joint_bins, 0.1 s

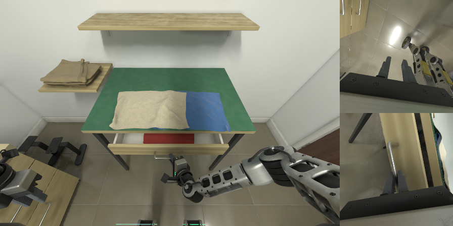R joints 40 18 -121 84 -40 -62 42, 356 -6 712, 78 38 -50, 54 1 84, 10. L joints 78 109 -116 129 76 -69 36, 161 413 885, -20 -5 -98, 25 -97 0, 30. Torso joints 481. Base. Head 0 50. Camera 119 0 1350, 64 0 -77, 0 -100 0

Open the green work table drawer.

128 129 130 132 139 133 124 1 128 127 128 127 128 128 128 69 128 128 128 128 128 128
